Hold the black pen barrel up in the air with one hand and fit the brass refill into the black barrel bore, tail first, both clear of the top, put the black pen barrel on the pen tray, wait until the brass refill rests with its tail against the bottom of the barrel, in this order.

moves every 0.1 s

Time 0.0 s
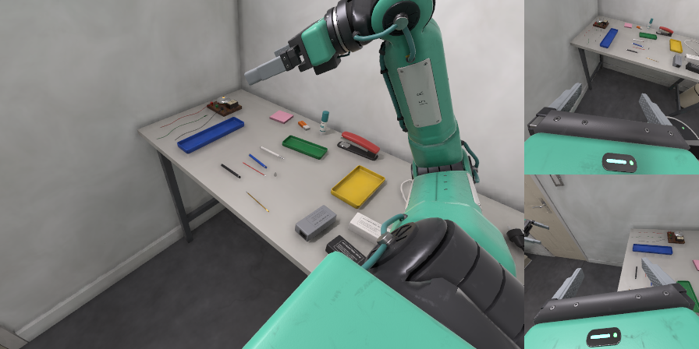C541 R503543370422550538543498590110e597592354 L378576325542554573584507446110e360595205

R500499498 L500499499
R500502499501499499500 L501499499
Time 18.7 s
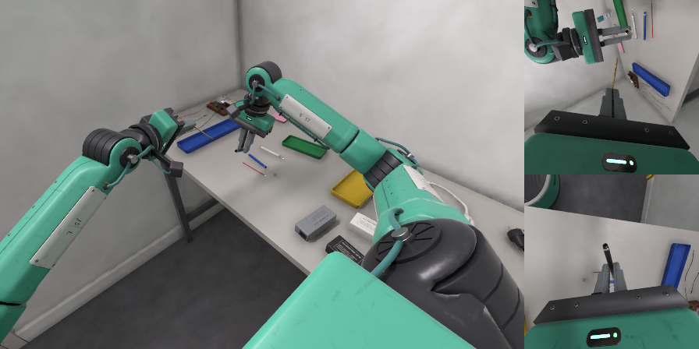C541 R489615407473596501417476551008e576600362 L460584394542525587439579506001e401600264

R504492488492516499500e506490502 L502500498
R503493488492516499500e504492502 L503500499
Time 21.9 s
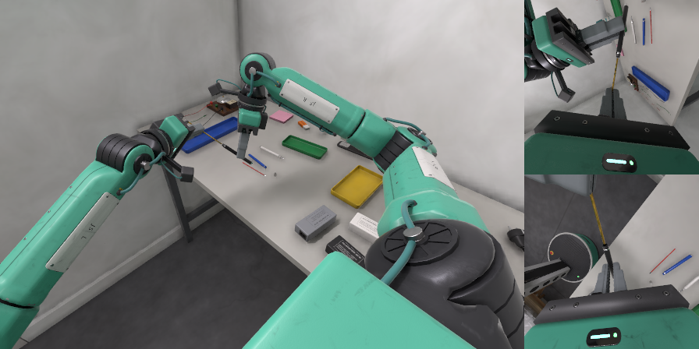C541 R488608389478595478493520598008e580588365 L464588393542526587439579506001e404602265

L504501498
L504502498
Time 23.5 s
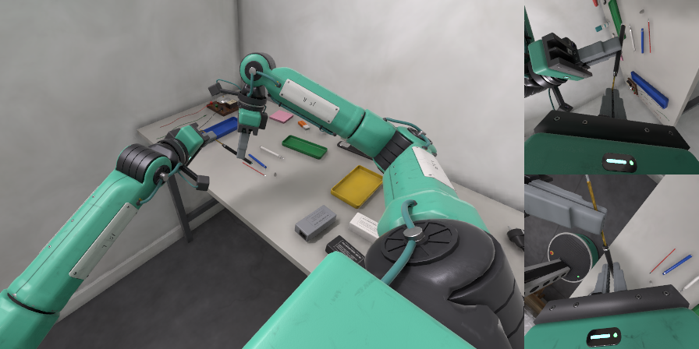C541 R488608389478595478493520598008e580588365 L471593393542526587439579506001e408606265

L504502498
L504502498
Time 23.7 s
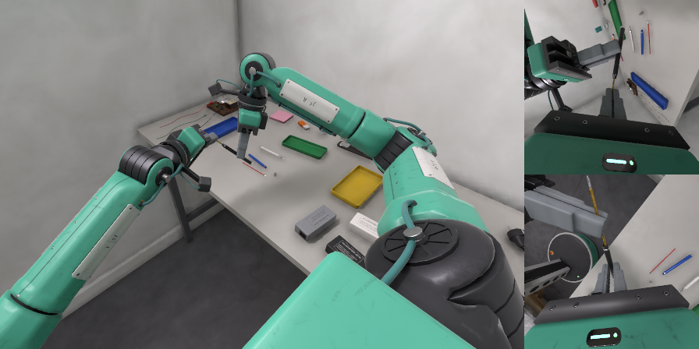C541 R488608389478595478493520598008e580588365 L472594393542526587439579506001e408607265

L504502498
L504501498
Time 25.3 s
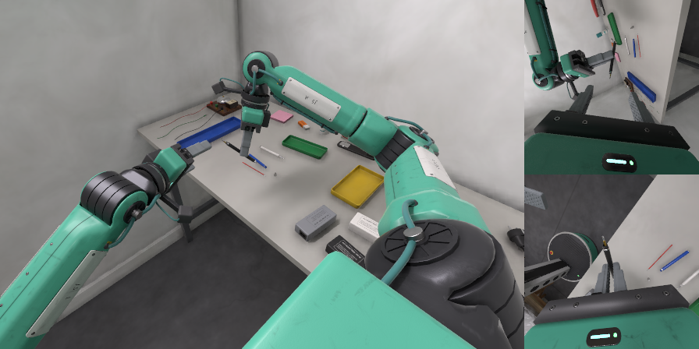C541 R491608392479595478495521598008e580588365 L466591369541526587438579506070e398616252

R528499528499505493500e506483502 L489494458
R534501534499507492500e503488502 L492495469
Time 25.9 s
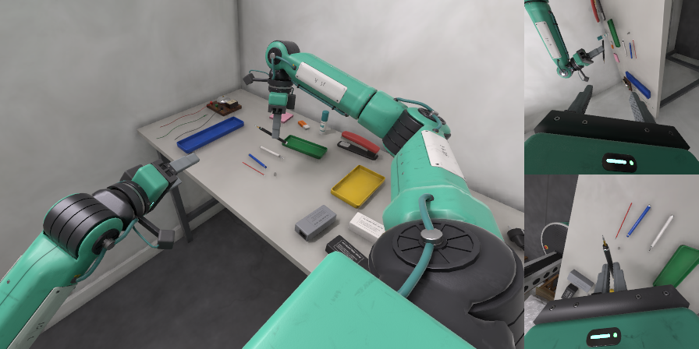C541 R515610417496597476516524596008e582578366 L463590357541526587438579506070e392619242

R538508538501509487500e488489507
R537510537501510486500e483492508
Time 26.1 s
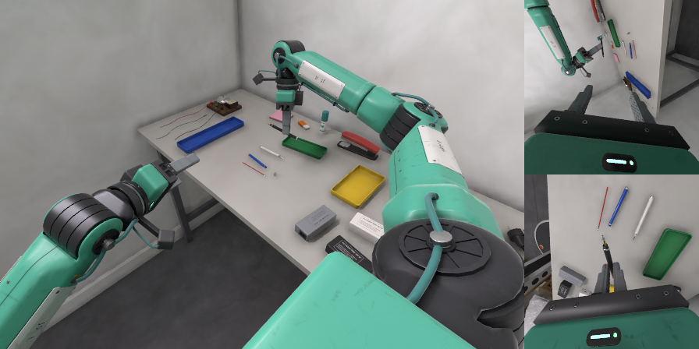C541 R523612426503597476525522594008e581575367 L463590357542526587438579506070e392619242

R536513536501510486500
R533516533502510485500
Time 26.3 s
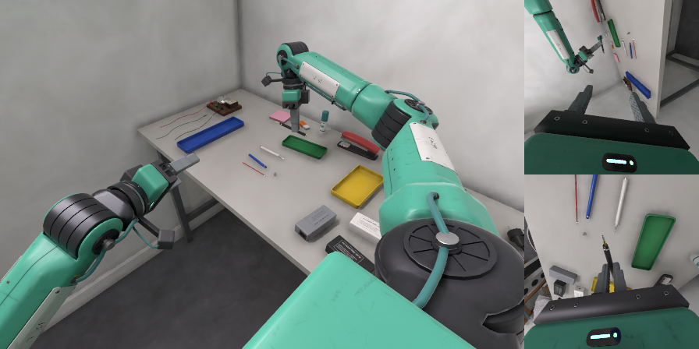C541 R531616434511596475535519592008e576574369 L463590357542526587438579506070e392619242

R530519529503511484500
R526522524503511484500
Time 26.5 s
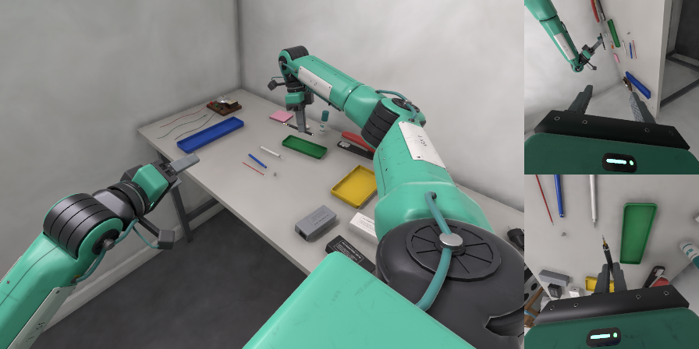C541 R538620440521595475545513588008e571574371 L463590357542526587438579506070e392619242

R522525520504510484500
R516528515504508486500
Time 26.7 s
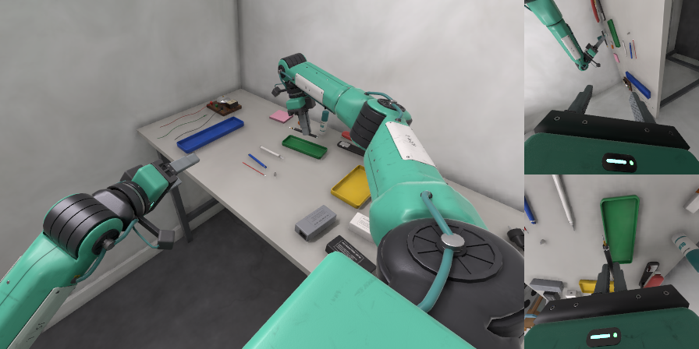C541 R543627445529592475553506585008e565575372 L463590357542526587438579506070e392619242

R511530511504507489500
R506525505
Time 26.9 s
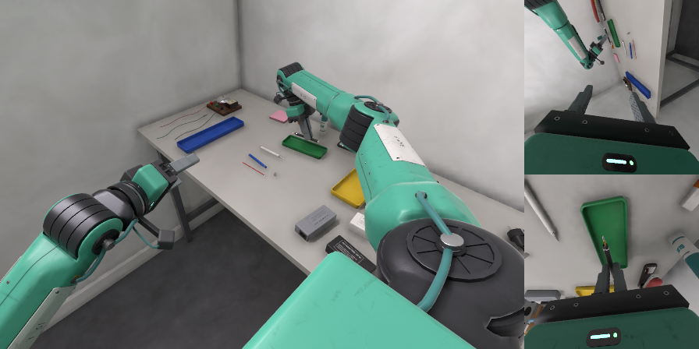C541 R545633447534591475557501582008e560577373 L463590357542526587438579506070e392619242

R502517501
R500508499
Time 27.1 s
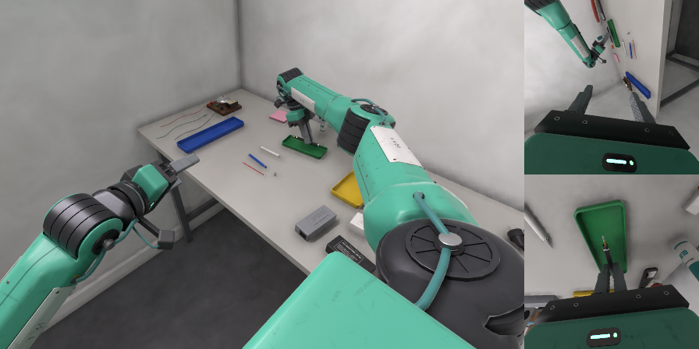C541 R545637447535591476557500582008e559579373 L463590357542526587438579506070e392619242

hold
hold
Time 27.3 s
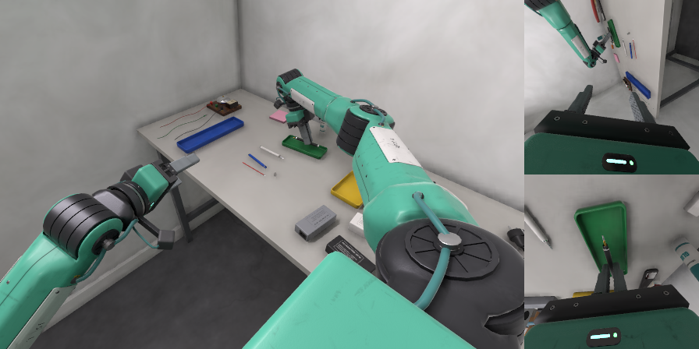C541 R545637448535591476557500582008e558579373 L463590357542526587438579506070e392619242

hold
R500498498
hold
R500499498
R500502498500501499500
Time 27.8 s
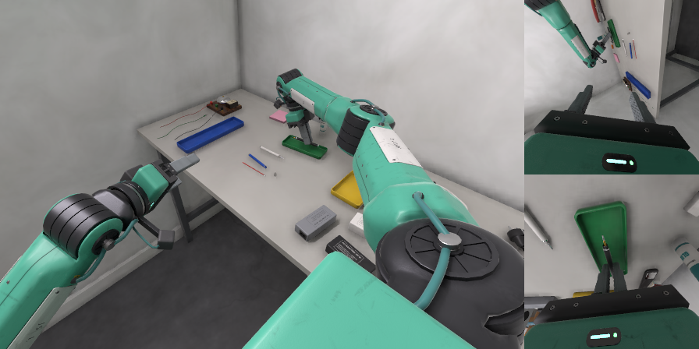C541 R545637448535591476557500582008e559579373 L463590357542526587438579506070e392619242

R500503499
R500503499
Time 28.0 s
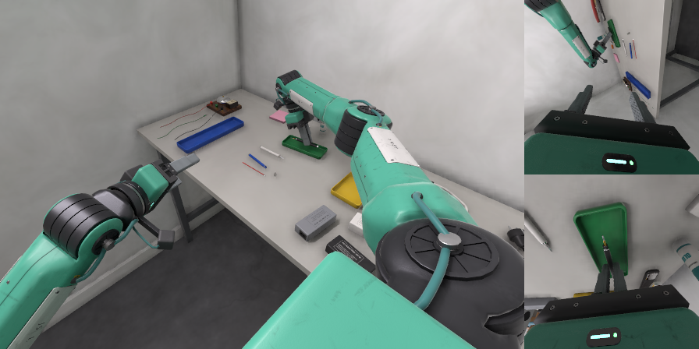C541 R545638448535590476557500582008e557579373 L463590357542526587438579506070e392619242

R500503498
R501504498
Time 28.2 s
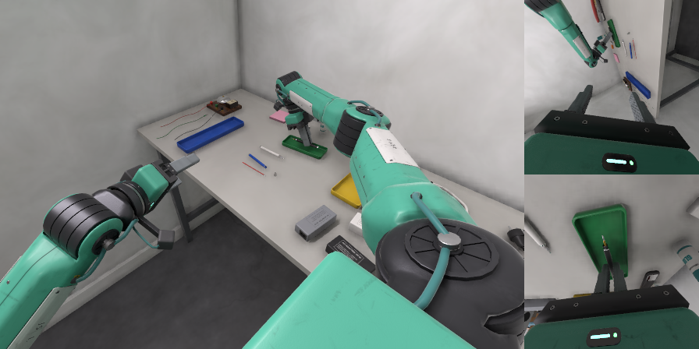C541 R545639448535590476557500582008e557580373 L463590357542526587438579506070e392619242

R500504498500501500500
R500504498
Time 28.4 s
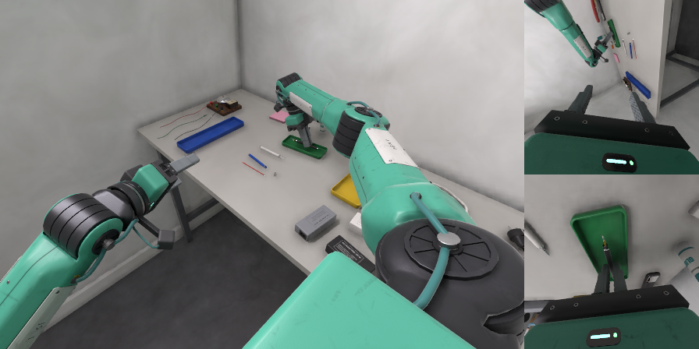C541 R545640448535590475558500581008e556580373 L463590357542526587438579506070e392619242

R500503498
R500503498
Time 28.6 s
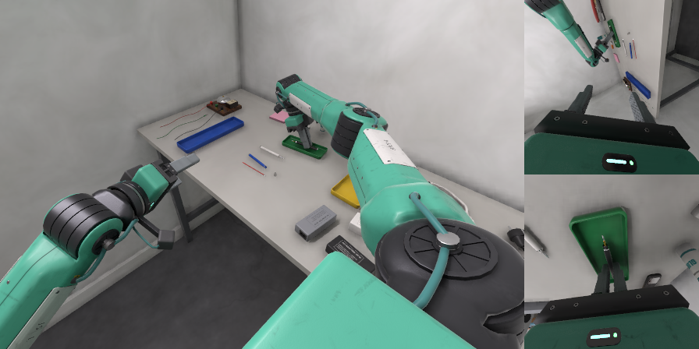C541 R545641448535590475558500581008e556581373 L463590357542526587438579506070e392619242

R500503498
R500504498
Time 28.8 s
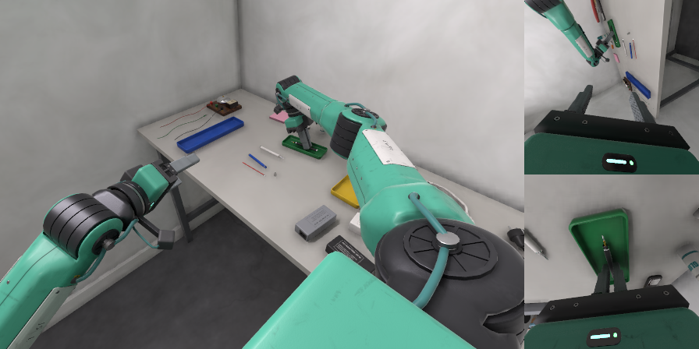C541 R545642448535590475558500581008e555581373 L463590357542526587438579506070e392619242

R501504498
R500498498
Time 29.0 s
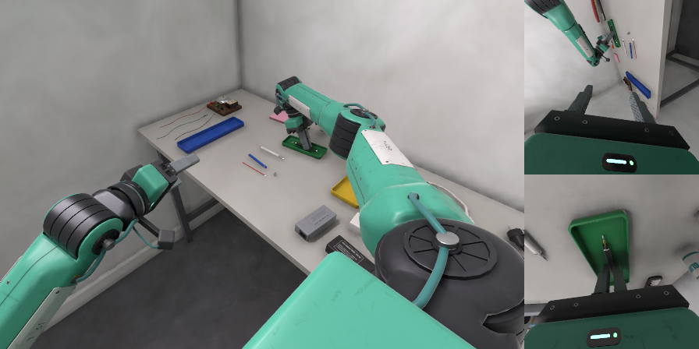C541 R545643448535590476558500581008e555581373 L463590357542526587438579506070e392619242

hold
hold
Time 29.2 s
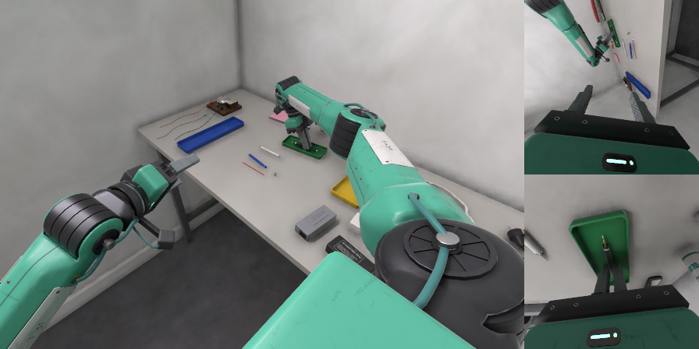C541 R545643448535590475558500581008e555581373 L463590357542526587438579506070e392619242

hold
hold
hold
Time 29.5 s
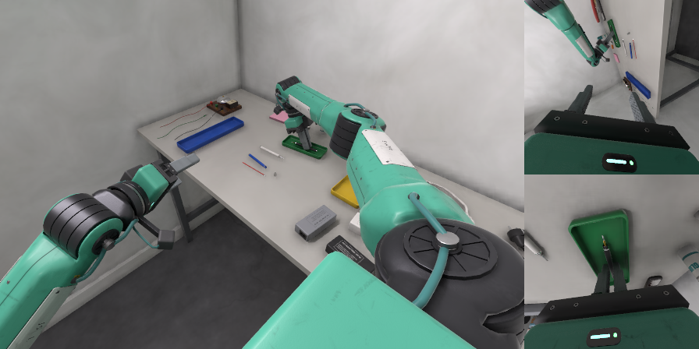C541 R545643448535590475558500581008e555581373 L463590357542526587438579506070e392619242

R501498498500500500514
R501497498
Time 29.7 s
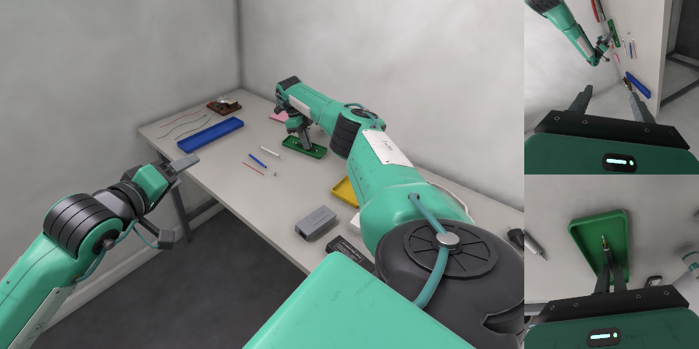C541 R545643448535590475558500581019e555581373 L463590357542526587438579506070e392619242

hold
hold
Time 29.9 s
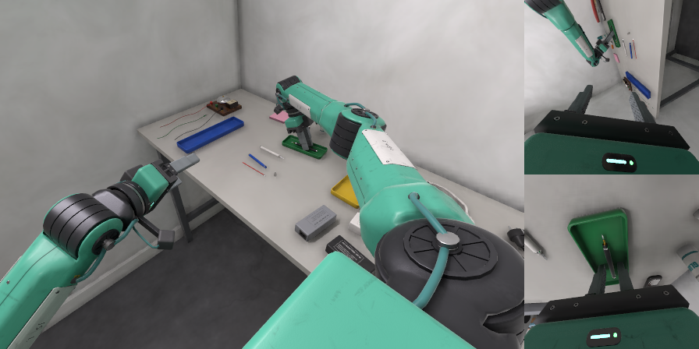C541 R545642448535590475558500581022e555581373 L463590357542526587438579506070e392619242

hold
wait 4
R500498497
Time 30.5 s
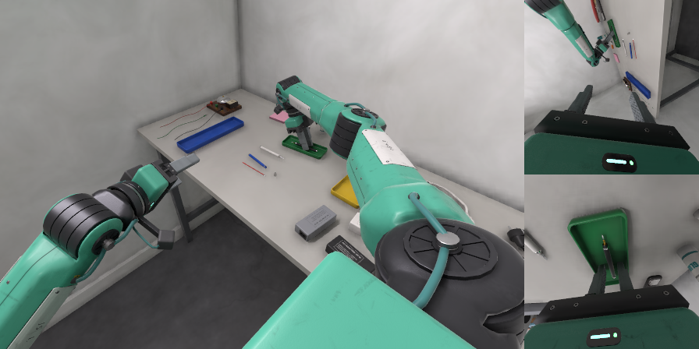C541 R545642448535590475558500581022e555581373 L463590357542526587438579506070e392619242

R500498496
R500498497
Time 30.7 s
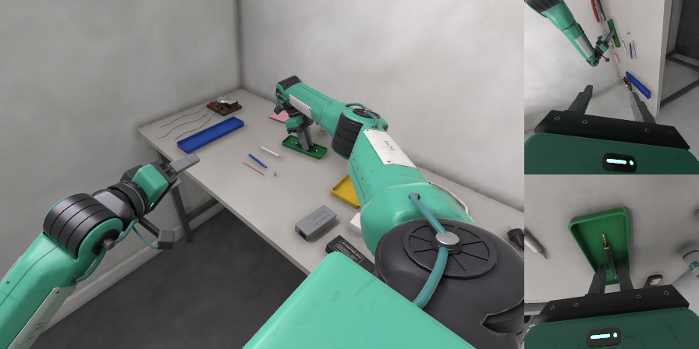C541 R545642447535590475558500581022e556581373 L463590357542526587438579506070e392619242

hold
hold
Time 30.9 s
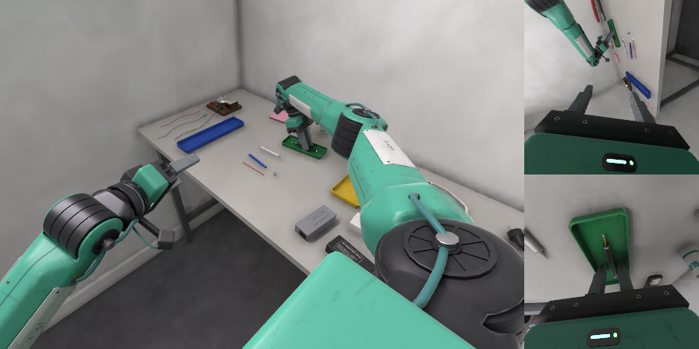C541 R545642448535590475558500581022e556581373 L463590357542526587438579506070e392619242

R500491498
R500481497500500500505
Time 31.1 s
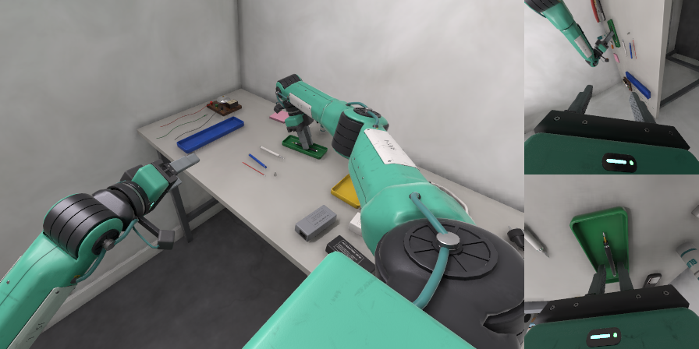C541 R545640447535590475558500581022e556581373 L463590357542526587438579506070e392619242

R498467496
R496455494500500500531
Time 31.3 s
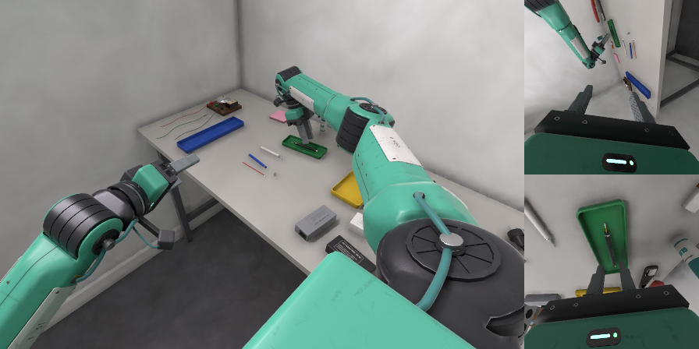C541 R544632447535590475558500581038e558578373 L463590357542526587438579506070e392619242

R494450491
R491453489500500500522e508479500
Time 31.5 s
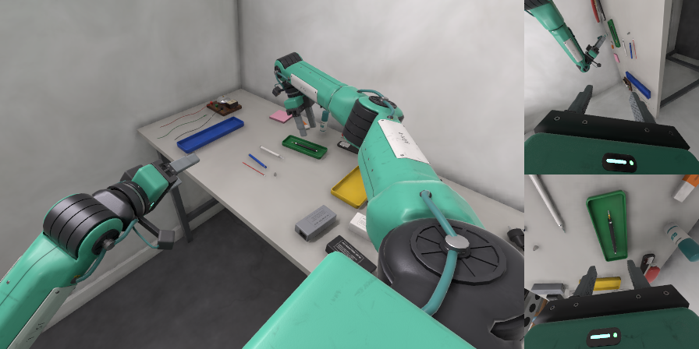C541 R543621445535590476558500581069e561574373 L463590357542526587438579506070e392619242

R492465490e505479500
R494478493500500500500e501484500
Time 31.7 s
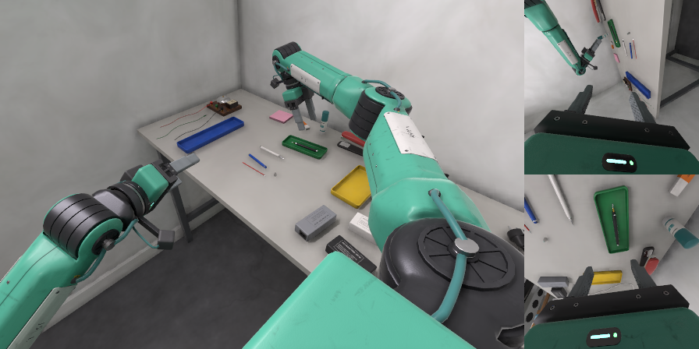C541 R541615444535590476558499582071e564569373 L463590357542526587438579506070e392619242

R497490496e498492500
R499496497e496498501
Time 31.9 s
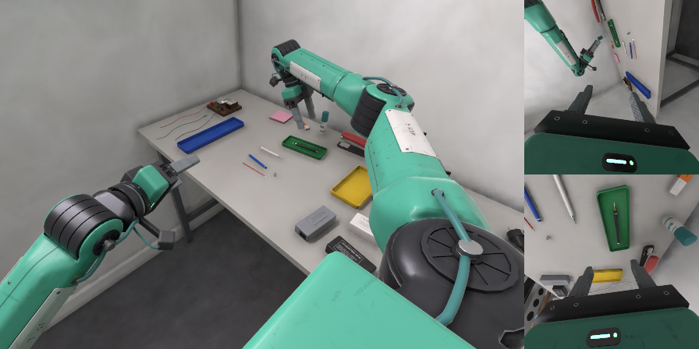C541 R541614443535590476558499582071e564567373 L463590357542526587438579506070e392619242

R500498498e496498501
Re496501500
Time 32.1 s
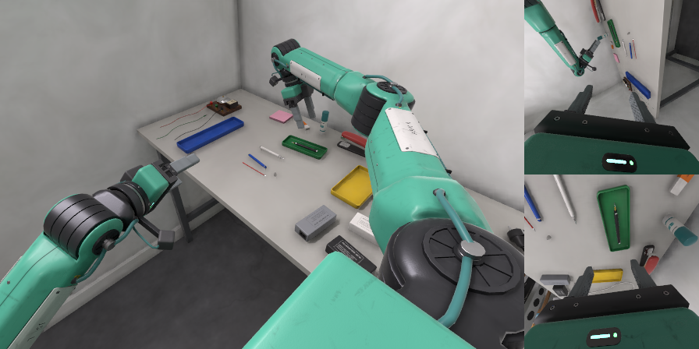C541 R540614443535590476558500582071e564567373 L463590357542526587438579506070e392619242

hold
hold
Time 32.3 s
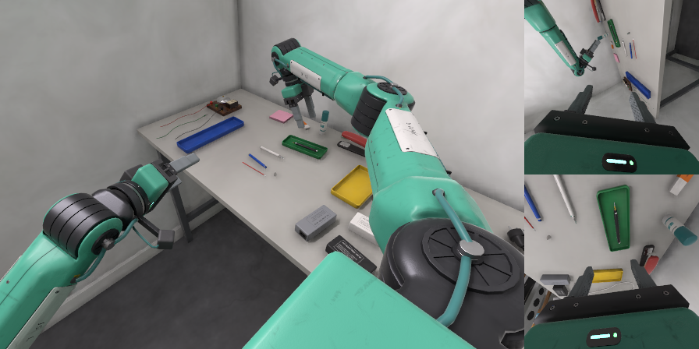C541 R541613443535590476558500582071e564567373 L463590357542526587438579506070e392619242

hold
hold
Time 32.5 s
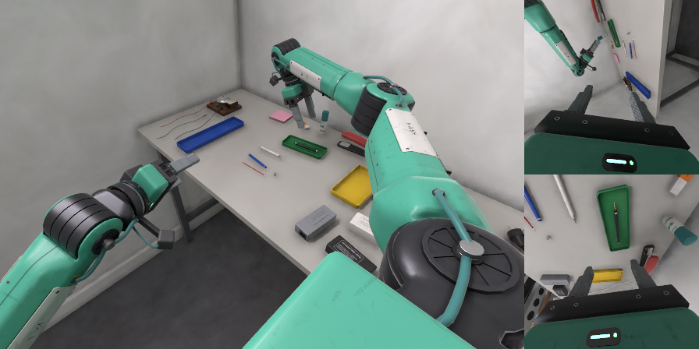C541 R541613443535590476558500582071e564567373 L463590357542526587438579506070e392619242

hold
hold
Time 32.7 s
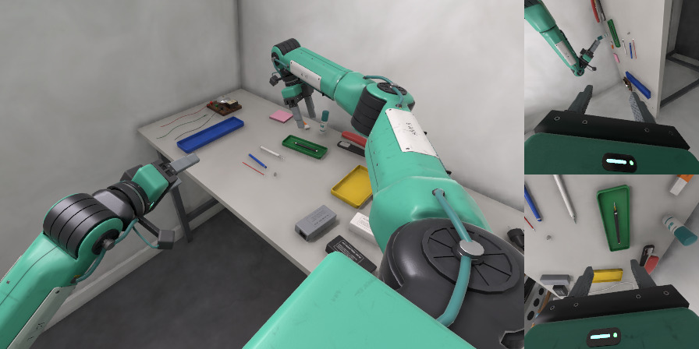C541 R541613443535590476558500582071e564567373 L463590357542526587438579506070e392619242

hold
hold
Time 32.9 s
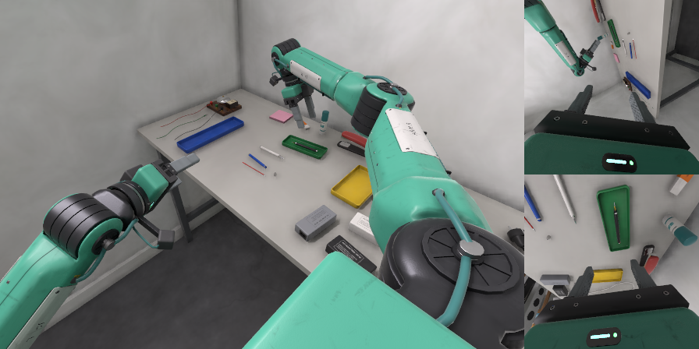C541 R541613443535590476558500582071e564567373 L463590357542526587438579506070e392619242

done
